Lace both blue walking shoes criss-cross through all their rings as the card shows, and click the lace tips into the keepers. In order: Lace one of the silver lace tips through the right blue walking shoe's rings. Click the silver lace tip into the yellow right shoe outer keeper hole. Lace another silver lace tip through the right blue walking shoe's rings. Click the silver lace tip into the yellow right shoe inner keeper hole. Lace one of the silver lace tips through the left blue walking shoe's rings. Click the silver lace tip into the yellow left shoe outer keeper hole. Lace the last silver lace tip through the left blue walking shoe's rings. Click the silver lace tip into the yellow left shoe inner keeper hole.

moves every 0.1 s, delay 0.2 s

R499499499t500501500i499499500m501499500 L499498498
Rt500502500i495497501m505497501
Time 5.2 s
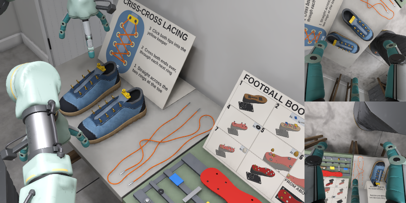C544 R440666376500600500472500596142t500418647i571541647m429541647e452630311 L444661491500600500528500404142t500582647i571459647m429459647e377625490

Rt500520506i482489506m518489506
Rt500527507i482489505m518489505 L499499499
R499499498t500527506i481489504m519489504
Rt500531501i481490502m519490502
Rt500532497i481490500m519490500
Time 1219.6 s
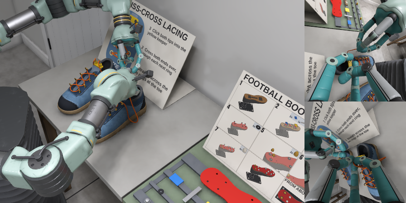C544 R476697480514562577484578440000t500490648i504502644m493502646e434667372 L476694493514565425459435436021t500472602i512494646m488493647e405672566

R498506511478502508500 L488495508505505477500t500500501
R497509511478502508500 L488496508505505478500
R497510511477502508500 L488498508506505478500t500500502
R497512510478502507500 L488499508506505478500
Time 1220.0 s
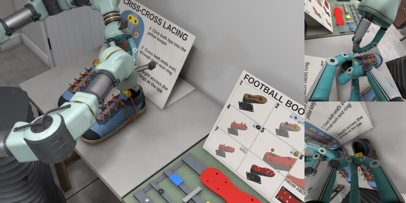C544 R476700483507582556475556421000t500490648i504502644m492502646e435657387 L472692496528562427438454436021t500472601i512494646m488493647e399674573

R498513510479502506500 L488500508507504478500
R498514508481502505500 L488502508508504479500
R498511506486502503500 L489504507508503479500t500500498
R498508503491502502500 L489506507509503479500
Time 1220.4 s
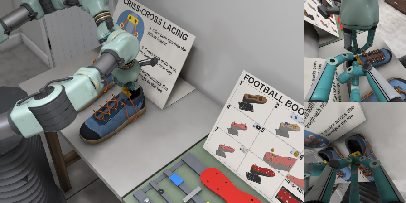C544 R475705486501594534470532410000t500490648i504502644m492502646e434652406 L469692500540559430426476437021t500472603i512494646m488493647e392677580

L489507507509503479500
L489509507510503479500
R498500499 L489511507511503479500
L489512506512503479500t500500501
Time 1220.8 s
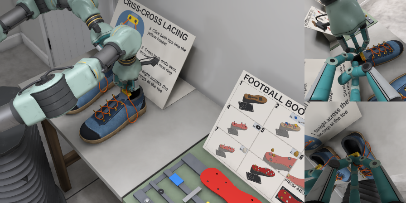C544 R475708488498597524467522408000t500490648i504502644m492502646e433652416 L466694503552554434421501439021t500472601i512494646m488493647e385679585

L490514506512503480500t500500502
L491516505512502481500
L491520505511502482500
L491522505510501485500
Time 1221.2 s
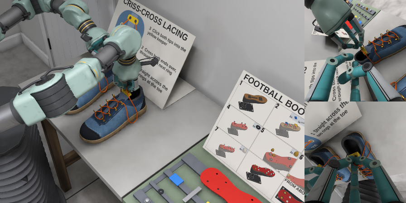C544 R475708488499597524467522408000t500490648i504502644m492502646e433652417 L463699505562549439422527443021t500472602i512494646m488493647e378682589

L492520504508501489500t500500498
L494517502505500493500
hold
L498505499
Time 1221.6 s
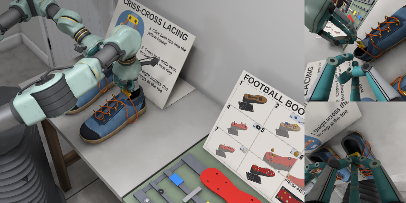C544 R475708488499597524467522408000t500490648i504502644m492502646e433652417 L461705507569545443427545448021t500472602i512494646m488493647e373687592

hold
Lt500500501
Lt500500502
hold
hold
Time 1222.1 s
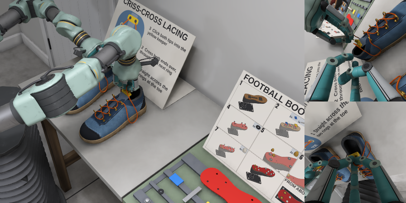C544 R475708488499597524467522408000t500490648i504502644m492502646e433652417 L461708508570544444429548449021t500472601i512494646m488493647e372688592

hold
Lt500500498
R499499497 L500498498
hold
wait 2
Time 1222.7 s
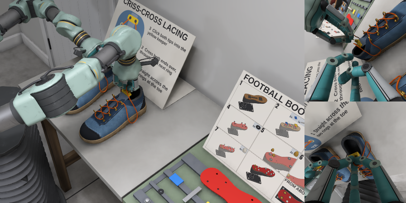C544 R475708488499597524467522408000t500490648i504502644m492502646e433652417 L461708508570544444429548449021t500472601i512494646m488493647e372688592

Lt500500501
Lt500500502
hold
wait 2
R499499500 Lt500500498
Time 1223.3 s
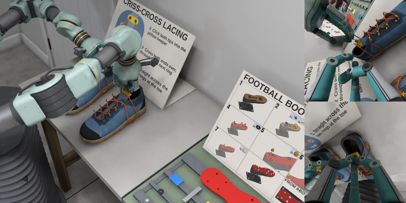C544 R475708487499597524467522408000t500490648i504502644m492501646e433652416 L461708508570544444429548449021t500472602i512494646m488493647e372688592

R498500501
R498502501
R498503500
hold
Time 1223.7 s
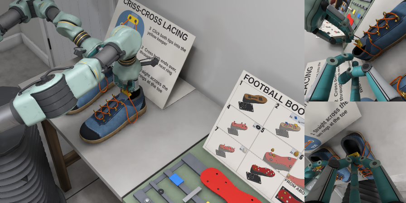C544 R475708487499597524467522408000t500490648i504502644m492501646e433652417 L461708508570544444429548449021t500472601i512494646m488493647e372688592

Lt500500501
R499499498 Lt500500502
hold
hold
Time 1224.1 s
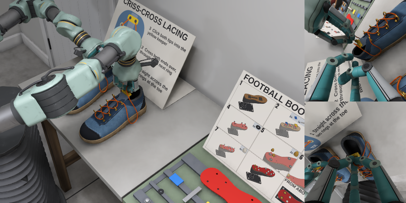C544 R475709488499597524467522408000t500490648i504502644m492501646e433652417 L461708508570544444429548449021t500472601i512494646m488493647e372688592

hold
R499500498 Lt500500498
R499501498
R499502499
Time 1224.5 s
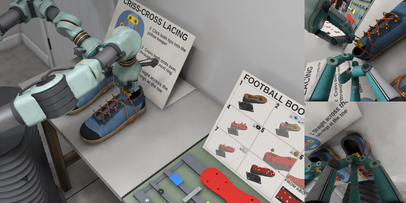C544 R475709488499597524467522408000t500490648i504502644m492501646e433652417 L461708508570544444429548449021t500472603i512494646m488493647e372688592

R499503499
R499504499
Lt500500501
R499504498 Lt500500502
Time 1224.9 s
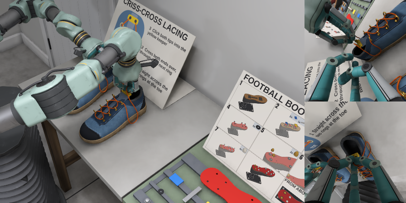C544 R475710488499597524467522408000t500490648i504502644m492501646e433653417 L461708508570544444429548449021t500472600i512494646m488493647e372688592

R499505498
R499506498t500503498i501500501m506502498
Rt500504497m510504496
R499505499t500507496i502501502m514504495 Lt500500498
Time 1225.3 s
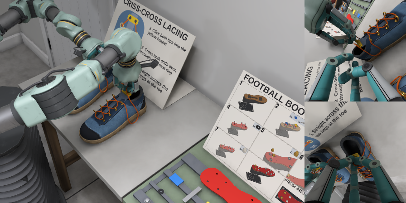C544 R475710488499597524467522408000t500490648i503502643m492500646e434653416 L461708508570544444429548449021t500472602i512494646m488493647e372688592

R499505499t500509495m515502493
R498504499t500510495i499500500m512496493
R498503499t500507497i496500498m501493498
Rt500504500m496492501
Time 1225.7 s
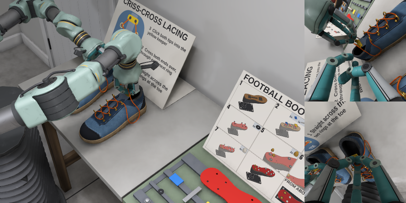C544 R475712488499597524467522408000t500492646i507503646m499508644e434654416 L461708508570544444429548449021t500472601i512494646m488493647e372688592

R498503498t500501502m495492501 Lt500500501
Rt500499503 Lt500500502
R498502499t500498502m498494500
Rt500498500
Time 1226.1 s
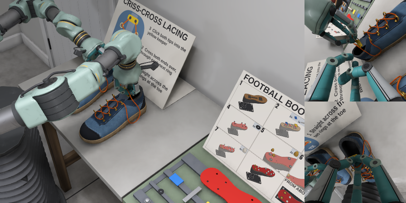C544 R475712488499597524467522408000t500494646i509502647m499509644e434654416 L461708508570544444429548449021t500472601i512494646m488493647e372688592

R499499499500500500500t500499498m499494499
Rt500500496m498491499 Lt500500498
Rt500502495m498490498
Rt500503496m501494498
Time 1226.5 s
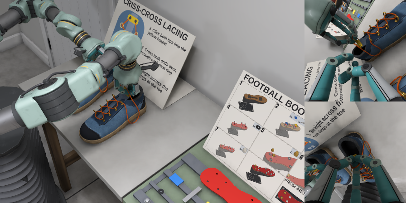C544 R475713487499597524467522408001t500490648i509502646m497505644e434654416 L461708508570544444429548449021t500472602i512494646m488493647e372688592

Rt500503499m504498498
Rt500502502m504503499
Rm506504499 Lt500500501
Rt500501501m505505499 Lt500500502
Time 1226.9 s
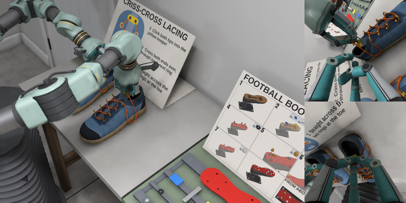C544 R475713487499597524467522408000t500491644i506503645m493498644e434654416 L461708508570544444429548449021t500472600i512494646m488493647e372688592

Rm503502499
hold
Rm502500499
Lt500500498
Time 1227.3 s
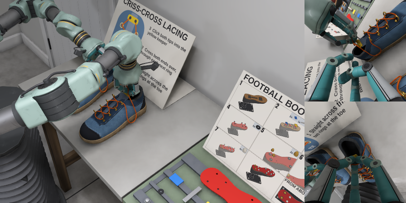C544 R475712488499597524467522408000t500491646i507504646m494502645e434654416 L461708508570544444429548449021t500472602i512494646m488493647e372688592

Rt500501500
R498499499
R498497499
R498495499
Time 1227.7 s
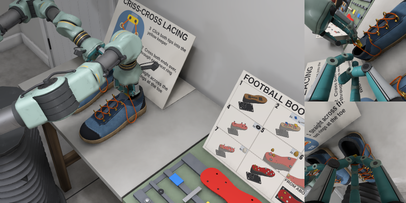C544 R475713487499597524467522408000t500491647i507504646m493502645e434654416 L461708508570544444429548449021t500472601i512494646m488493647e372688592

R499491499 Lt500500501
R499488499 Lt500500502
R499486498
R499484498
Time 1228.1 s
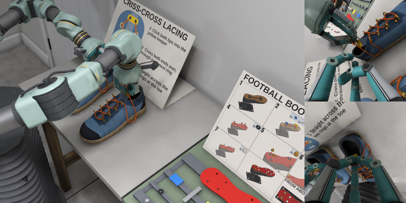C544 R475712488499597524467522408000t500491647i507504646m493502645e434653416 L461708508570544444429548449021t500472601i512494646m488493647e372688592

R500483497
R501482497 Lt500500498
R501482496
R500483496
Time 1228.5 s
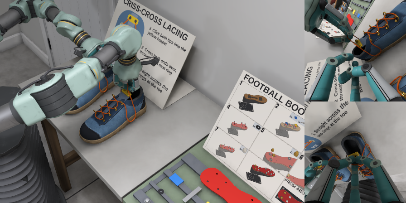C544 R475707487499597524467522408000t500491647i507504646m493503645e433651417 L461708508570544444429548449021t500472602i512494646m488493647e372688592

R500485497
R499488498 Lt500500501
hold
R499496498 Lt500500502
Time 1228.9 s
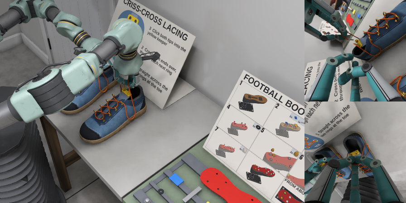C544 R476702487499597524467522408000t500491647i507504646m493503645e432649418 L461708508570544444429548449021t500472600i512494646m488493647e372688592

hold
hold
hold
Lt500500498
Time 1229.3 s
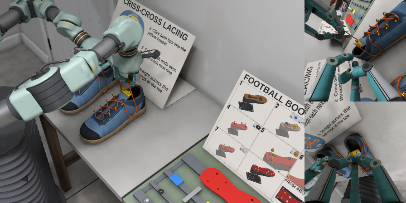C544 R476700486499597524467522408000t500491647i507504646m493503645e431648418 L461708508570544444429548449022t500472602i512494646m488493647e372688592

hold
hold
hold
hold
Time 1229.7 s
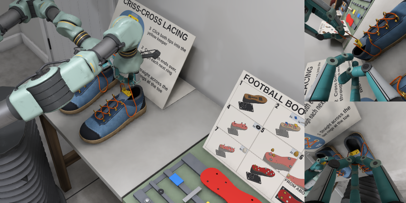C544 R476700486499597524467522408000t500491647i507504646m493503645e431648418 L461708508570544444429548449022t500472601i512494646m488493647e372688592

R498496498500501500500 L499494498498499501500t500500501
R498492497499502500500 L499488496494497501500t500500502
R497486495498503500500 L498477494489495503500
R496481494496504500500 L498470492484493504500
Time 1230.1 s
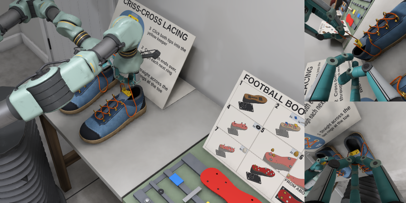C544 R476700486499597524467522408000t500491647i507504646m493503645e431648418 L461708508570544444429547448022t500472601i512494646m488493647e372688592

R496477493495506501500 L498467491479492506500
R495475492495506501500 L498468490475491507500t500500498
R495475492495507501500 L498472490472490507500
R495475492495506500500 L498474489471490508500
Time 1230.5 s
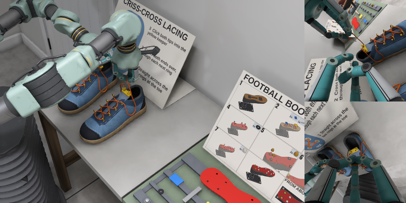C544 R475696485499598521464519409000t500491647i507504646m493503645e429645420 L461701506572539442430538439021t500472603i512494646m488493647e373688592

R495477492495506500500 L498477488470491508500
R496478492495506500500 L498479488470492508500
R496481492495506501500 L498482488469493508500t500500501
R496482493496505501500 L499483488469494508500t500500502
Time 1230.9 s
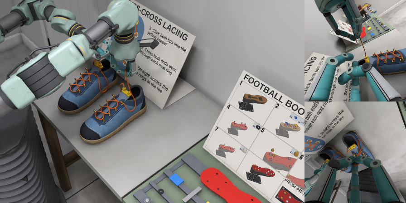C544 R474687483500599515456513411000t500491647i507504646m493503645e426640423 L461690503576526440437506423022t500472601i512494646m488493647e374692591

R496485493496505500500 L498485487469495508500
R495486493496505500500 L498487487469496508500
R496487492496505500500 L498489487469498509500e509535486
R495487493496505500500 L499490487469499509500t500500498e509538484
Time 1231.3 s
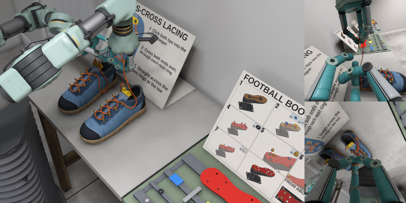C544 R474681481500600510451508413000t500491647i507504646m493503645e423638427 L460685499578512439444472422022t500472602i512494646m488493647e376701588

R496487493496505500500 L499492487469499508500e509541480
R496487493496505500500 L499494487469500508500e510547474
R496487493496505500500 L498495487469501508500e509555467
R495488494497504500500 L498496488469502508500e507559461
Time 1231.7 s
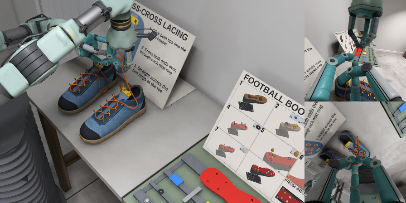C544 R473677479500600505445504416000t500491647i507504646m493503645e421637431 L460681495579498439450441437022t500472601i512494646m488493647e380713583

R495489494497504500500 L499497489469503508500t500500501e505559456
R495492495 L499499489469504508500t500500502e503559450
R496495496499502500500 L499500490469505508500e500555449
R498500498500500500500 L499499499500500500500
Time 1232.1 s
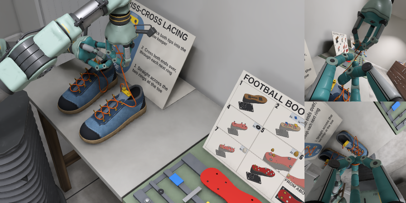C544 R472673477500600501441501419000t500491647i507504646m493503645e419637435 L460680491579485440456418463022t500472601i512494646m488493647e382731571

hold
Lt500500498
hold
hold
